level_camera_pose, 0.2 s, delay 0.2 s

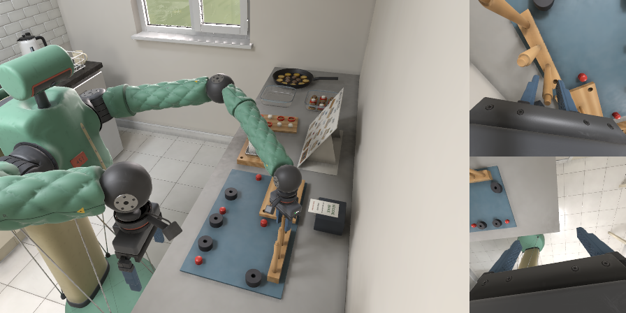R -198 588 426, 0 100 0, -21 0 -98, 110. L 148 889 786, 0 100 0, -54 0 84, 35. Base. Camera 1900, -2 60 80, 100 3 0
R450647357500600500479500402110 L537722447500600500446500584035 B500500500

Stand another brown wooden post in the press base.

R451647357500600500479500402110 L537723446500600500446500584010
